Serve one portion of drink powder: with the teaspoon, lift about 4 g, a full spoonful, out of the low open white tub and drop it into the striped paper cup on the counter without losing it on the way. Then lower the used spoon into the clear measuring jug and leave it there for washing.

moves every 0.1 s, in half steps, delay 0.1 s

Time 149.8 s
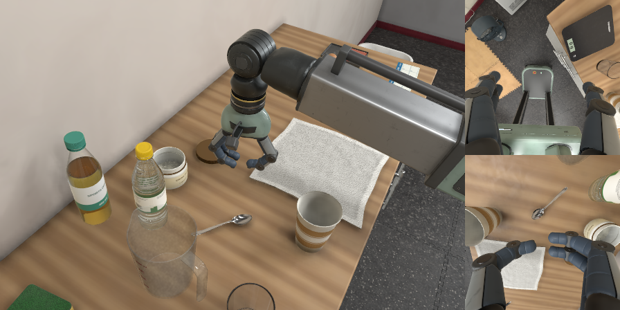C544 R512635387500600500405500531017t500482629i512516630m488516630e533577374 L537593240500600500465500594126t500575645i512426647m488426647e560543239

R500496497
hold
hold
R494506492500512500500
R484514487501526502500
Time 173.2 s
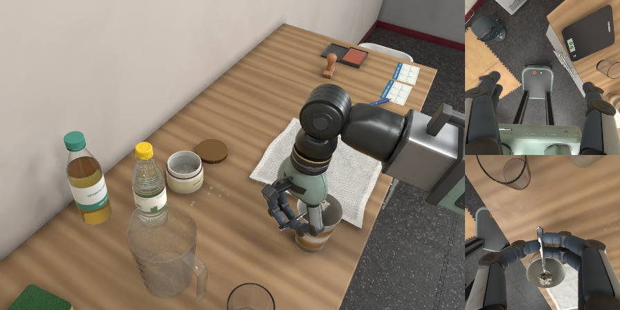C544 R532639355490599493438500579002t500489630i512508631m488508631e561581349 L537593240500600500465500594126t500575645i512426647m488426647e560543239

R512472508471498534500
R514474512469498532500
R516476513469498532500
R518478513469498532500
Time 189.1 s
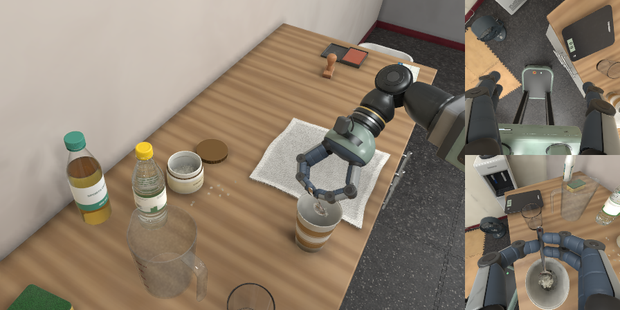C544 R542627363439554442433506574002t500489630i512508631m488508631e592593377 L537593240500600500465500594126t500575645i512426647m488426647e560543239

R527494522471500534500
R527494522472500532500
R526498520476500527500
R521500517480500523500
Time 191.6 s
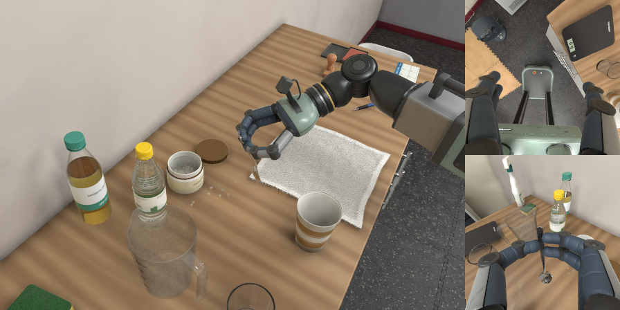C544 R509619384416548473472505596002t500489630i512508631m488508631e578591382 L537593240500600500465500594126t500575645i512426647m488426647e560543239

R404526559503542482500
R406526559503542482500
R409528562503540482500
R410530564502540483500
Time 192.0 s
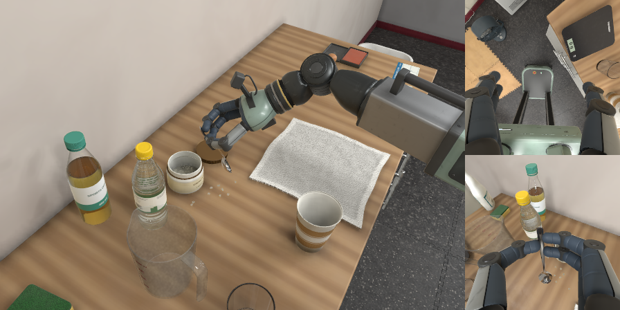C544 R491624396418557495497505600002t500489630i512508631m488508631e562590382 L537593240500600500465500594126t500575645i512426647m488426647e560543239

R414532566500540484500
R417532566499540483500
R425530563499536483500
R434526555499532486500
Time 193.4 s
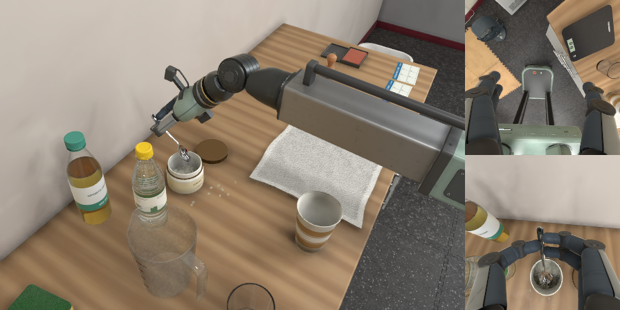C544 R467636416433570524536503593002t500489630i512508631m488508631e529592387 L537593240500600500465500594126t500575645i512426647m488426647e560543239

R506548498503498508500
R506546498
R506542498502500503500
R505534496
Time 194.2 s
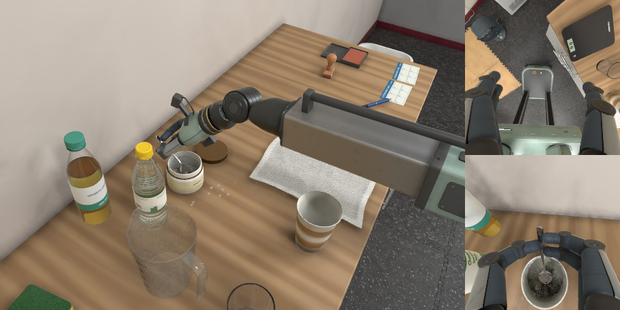C544 R468650416431569524535503594002t500489630i512508631m488508631e531606387 L537593240500600500465500594126t500575645i512426647m488426647e560543239

R503514498493500482500
R503510498493500482500
R504506499495500484500
R503506498496500485500
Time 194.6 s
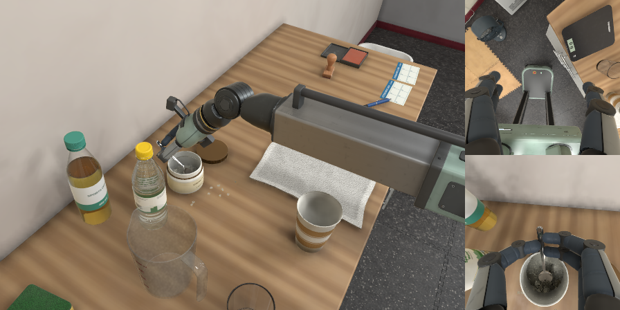C544 R469654416439576521535503593002t500489630i512508631m488508631e527605388 L537593240500600500465500594126t500575645i512426647m488426647e560543239

R505504496496500485500
R503502498497502487500
R500498497497502487500
R497494500500504487500
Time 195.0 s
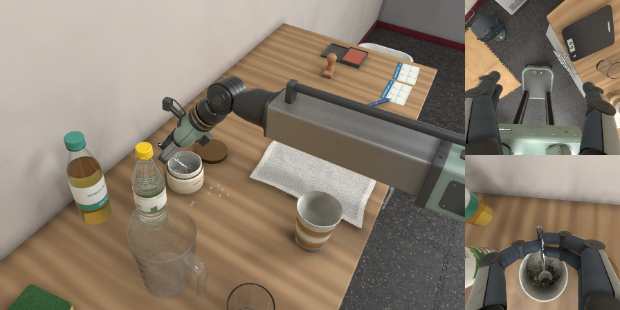C544 R470655416446582520536502593002t500489630i512508631m488508631e524603389 L537593240500600500465500594126t500575645i512426647m488426647e560543239

R494490499501504489500
R494488499503506488500
R494488499504506489500
R494486502507508489500
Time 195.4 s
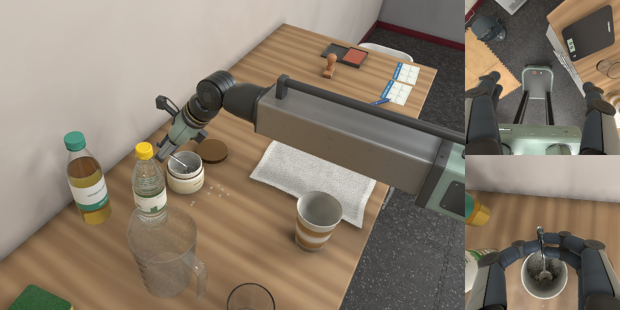C544 R469654416453586522539498592002t500489630i512508631m488508631e519601389 L537593240500600500465500594126t500575645i512426647m488426647e560543239

R494484502508510491500
R493480501507508492500
R494478499505504496500
R496474501501500502500
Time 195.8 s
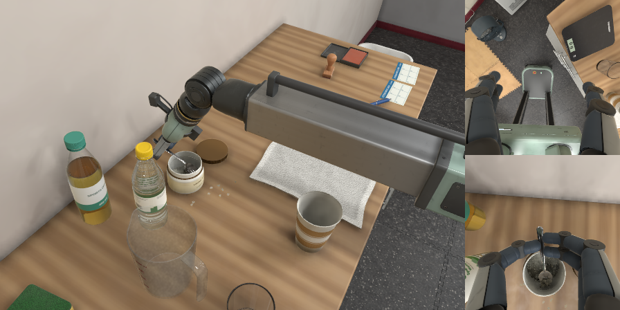C544 R468651416459587527543492590002t500489630i512508631m488508631e515598387 L537594240500600500465500594126t500575645i512426647m488426647e560543239

R496470501499498506500
R497464500499496508500
R499460498502498509500
R499456498502502503500
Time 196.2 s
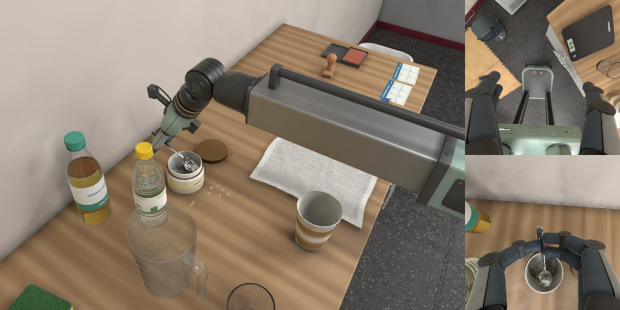C544 R467646417456585527542493590002t500489630i512508631m488508631e515594387 L537594240500600500465500594126t500575645i512426647m488426647e560543239

R497454500504504499500
R496448498
R497444500
R500438497500500503500
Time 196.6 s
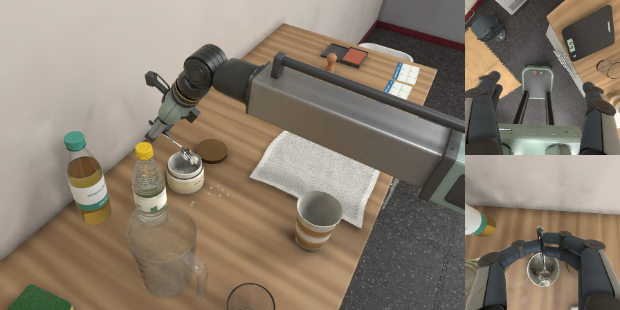C544 R466638417456585529544492590002t500489630i512508631m488508631e515588386 L537594240500600500465500594126t500575645i512426647m488426647e560543239

R502436499499498506500
R503444498498496507500
R502456499499496506500
R502474499
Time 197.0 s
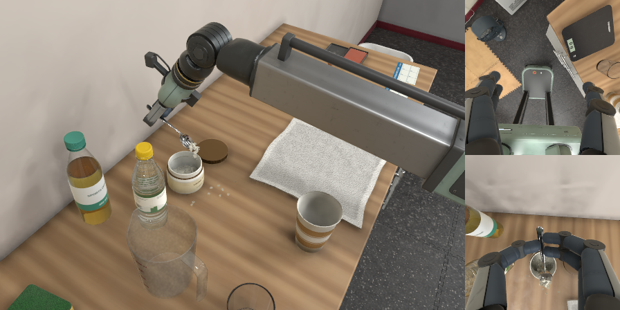C544 R466628417453584528543494590002t500489630i512508631m488508631e516580386 L537593240500600500465500594126t500575645i512426647m488426647e560543239

hold
hold
hold
hold
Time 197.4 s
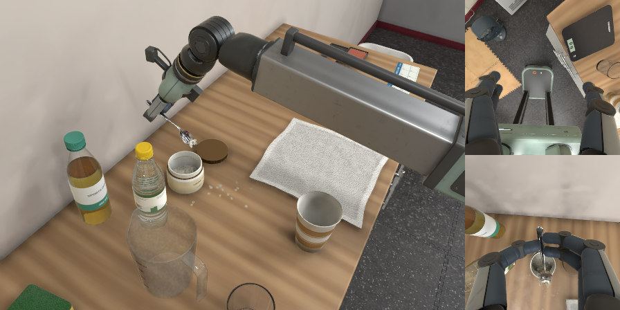C544 R466626417452583528542494591002t500489630i512508631m488508631e517578387 L537593240500600500465500594126t500575645i512426647m488426647e560543239

hold
hold
R500498497500500503500
R503504498501498514500
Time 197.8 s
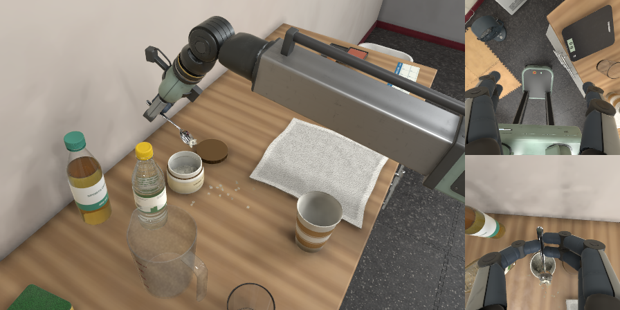C544 R466626417452583528542494591002t500489630i512508631m488508631e517578387 L537593240500600500465500594126t500575645i512426647m488426647e560543239

R503512498504496527500
R505518496506492536500
R506524495510492541500
R511528494509492544500
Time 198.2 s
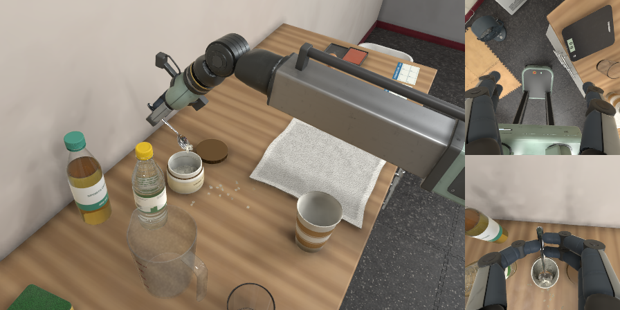C544 R466628416438573528540499592002t500489630i512508631m488508631e524583386 L537593240500600500465500594126t500575645i512426647m488426647e560543239

R513532490509492544500
R514536486510492541500
R516540482511494537500
R518542481512498531500
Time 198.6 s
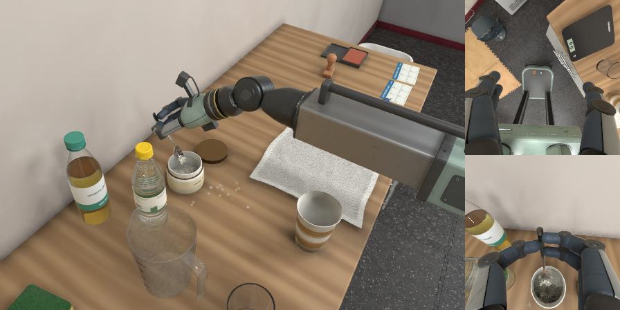C544 R468634415420553528535503594002t500489630i512508631m488508631e536598384 L537593240500600500465500594126t500575645i512426647m488426647e560543239

R516542482509500524500
R509538485505500516500
R501534489
R497530492501500502500
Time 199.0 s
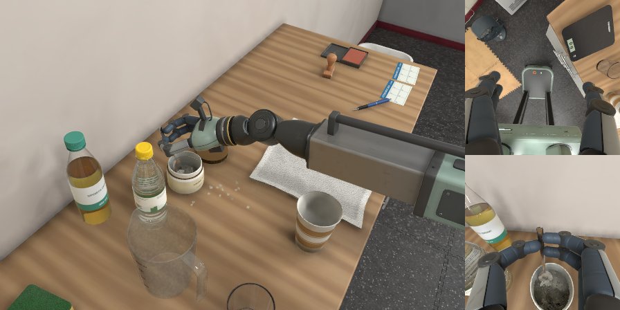C544 R470642412413539530534503594002t500489630i512508631m488508631e543612380 L537593240500600500465500594126t500575645i512426647m488426647e560543239

R495526494498500494500
R492520496496500485500
R492514499493500478500
R491510502492500473500
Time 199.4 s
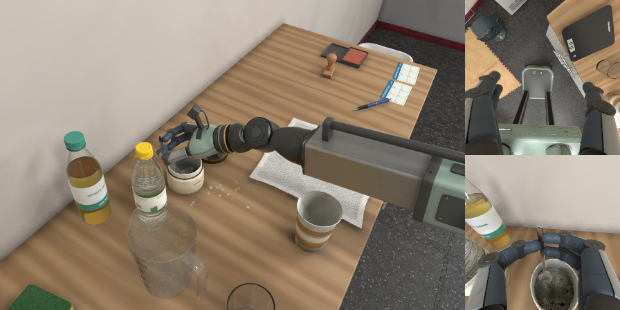C544 R469647411415544529534503594002t500489630i512508631m488508631e542616379 L537593240500600500465500594126t500575645i512426647m488426647e560543239

R494508502490500472500
R495510504490500472500
R498510504490502472500
R498510504490502475500
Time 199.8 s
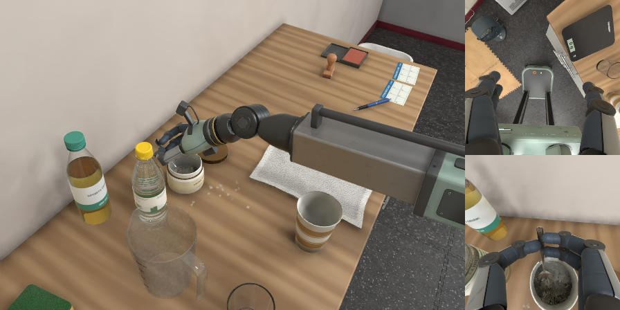C544 R468649412424559526534503594002t500489630i512508631m488508631e536610382 L537593240500600500465500594126t500575645i512426647m488426647e560543239

R500510503491500476500
R500510503493500478500
R501510504494500479500
R502508503493500482500
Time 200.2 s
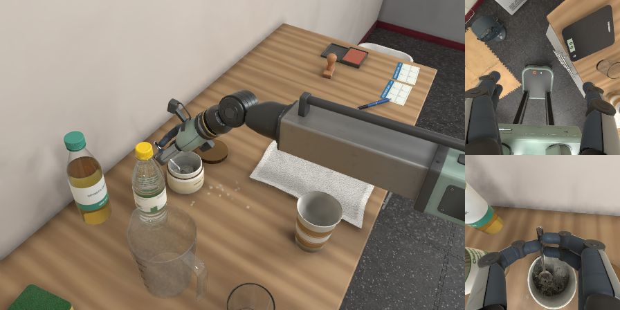C544 R468652413434571523535502594002t500489630i512508631m488508631e530606385 L537593240500600500465500594126t500575645i512426647m488426647e560543239

R504508505495500484500
R505506503495500484500
R505506503495500484500
R502504503494500487500
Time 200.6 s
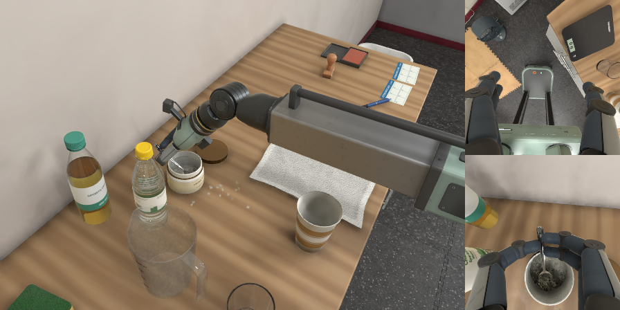C544 R468654414442579520535502593002t500489630i512508631m488508631e526604387 L537593240500600500465500594126t500575645i512426647m488426647e560543239

R500500503494500487500
R498496501496500488500
R496492501497500490500
R496488501498500491500
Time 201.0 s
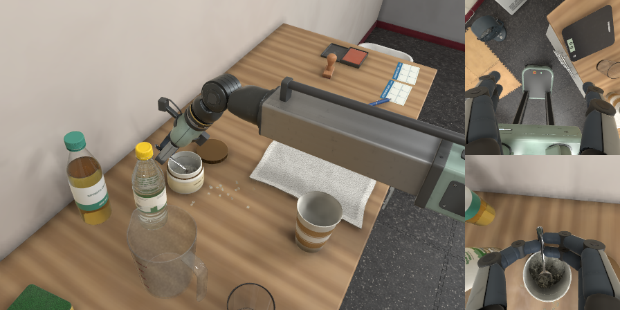C544 R468655414448584518536502593002t500489630i512508631m488508631e522602390 L537593240500600500465500594126t500575645i512426647m488426647e560543239

R496486501499502493500
R497482500502504496500
R497480500505504496500
R497478500506506498500
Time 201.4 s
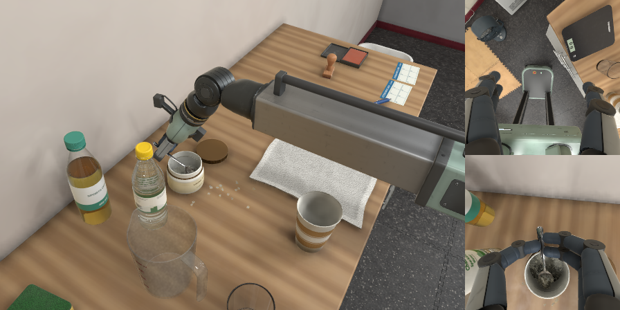C544 R468653415452586519537501593002t500489630i512508631m488508631e519600390 L537594240500600500465500594126t500575645i512426647m488426647e560543239

R497476502508506497500
R495476504508506497500
R492474503506504495500
R494468502501502502500
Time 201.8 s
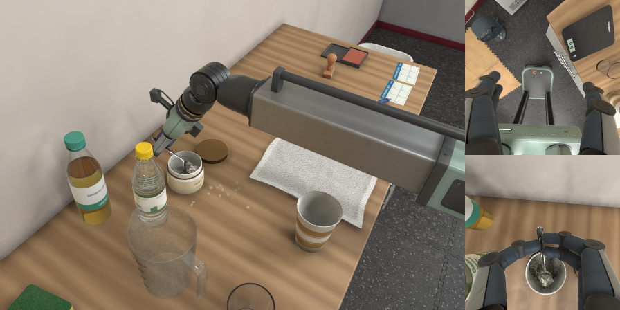C544 R467649416454586524540496591002t500489630i512508631m488508631e517596388 L537593240500600500465500594126t500575645i512426647m488426647e560543239

R497462502498496507500
R502456503495494509500
R504450502495492509500
R502446499495494507500
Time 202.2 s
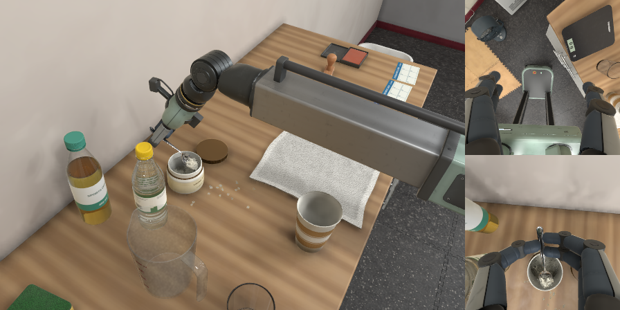C544 R466643416451584522539499592002t500489630i512508631m488508631e517592389 L537593240500600500465500594126t500575645i512426647m488426647e560543239

R502442499497494505500
R499440498
R499438498498498501500
R499446498
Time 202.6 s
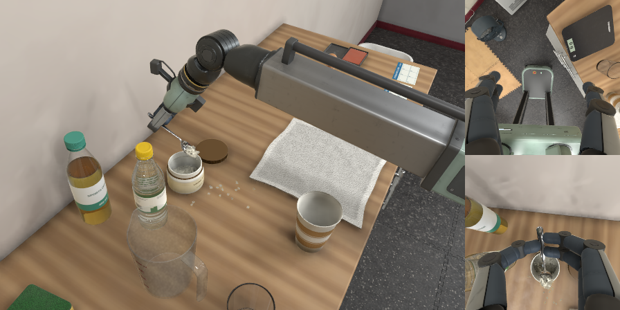C544 R466632416448583518536502593002t500489630i512508631m488508631e519584391 L537593240500600500465500594126t500575645i512426647m488426647e560543239

R499456498
R499472498i500497498m500498499
hold
hold
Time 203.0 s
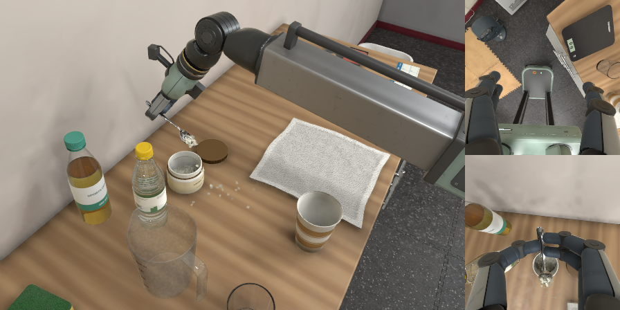C544 R466626416448583518535502593002t500489630i512508631m488508631e519578392 L537593240500600500465500594126t500575645i512426647m488426647e560543239

hold
R502498499
hold
hold
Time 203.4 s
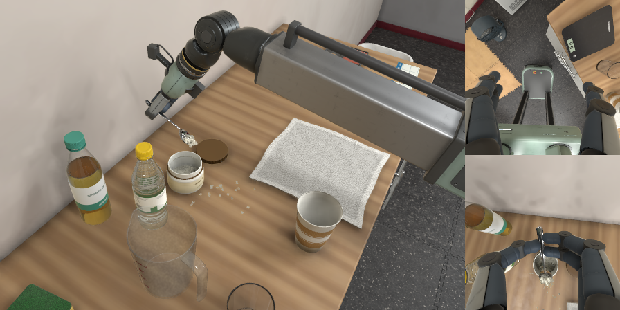C544 R466626416448583518535502593002t500489630i512508631m488508631e519577392 L537593240500600500465500594126t500575645i512426647m488426647e560543239

R507500492499498496500
R515502483497494490500
R528506470495488484500
R537510460493482475500
R545514451492478471500
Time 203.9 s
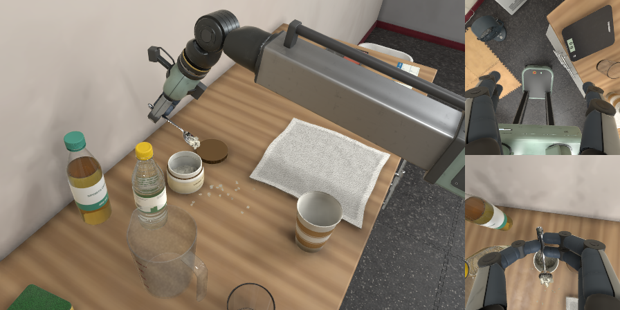C544 R468627414452586515532502595002t500489630i512508631m488508631e519577391 L537594240500600500465500594126t500575645i512426647m488426647e560543239

R549516446492476468500
R552516443494476469500
R555516441496474470500
R559518435498470471500
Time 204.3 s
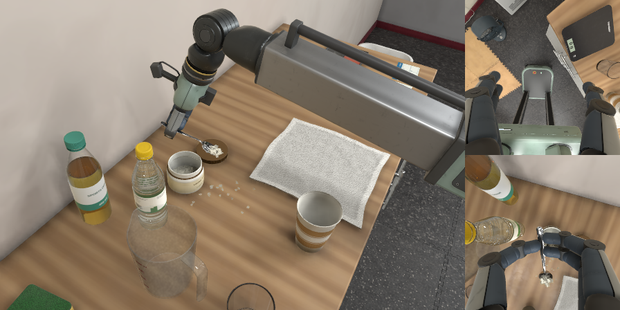C544 R477630405467594505519501598002t500489630i512508631m488508631e518575388 L537593240500600500465500594126t500575645i512426647m488426647e560543239

R560518431497468474500
R564518429498468476500
R566518429501468476500
R568518428503466478500
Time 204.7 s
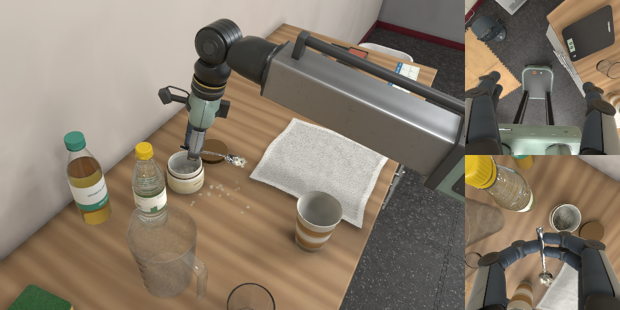C544 R488634393483598499500501600002t500489630i512508631m488508631e521577381 L537593240500600500465500594126t500575645i512426647m488426647e560543239

R572518427503464478500
R574518426504464479500
R578518425505464481500
R581518425507464479500
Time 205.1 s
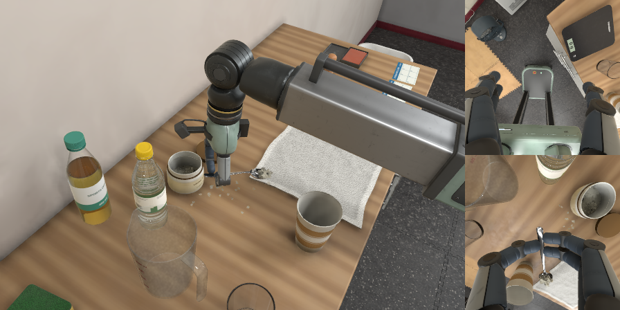C544 R501638380496600499478500598002t500489630i512508631m488508631e526579369 L537593240500600500465500594126t500575645i512426647m488426647e560543239

R583518424508462481500
R585518427508462481500
R586518429509464483500
R581518435508468484500
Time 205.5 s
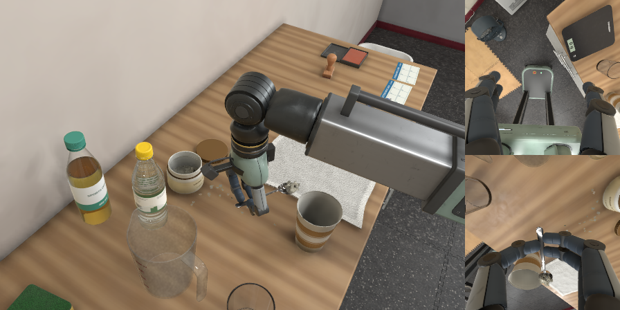C544 R517641367507600504456499590002t500489630i512508631m488508631e535583354 L537593240500600500465500594126t500575645i512426647m488426647e560543239

R573514444507472487500
R554510459507478489500
R536506474505486493500
R517502486502492496500
